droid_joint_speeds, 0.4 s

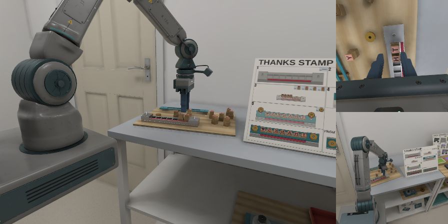R joints -6 29 -29 113 21 43 35, 497 -137 74, 1 0 -100, -94 -33 -1, 34. Torso joints 483. Base. Camera -148 -553 276, 76 59 -27, 61 -79 0

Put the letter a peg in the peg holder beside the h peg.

[0.34, 0.53, 0.02, -0.94, 0.13, 0.45, 0.12, 0.69, 0.000, 0.000, 0.000, 0.000]
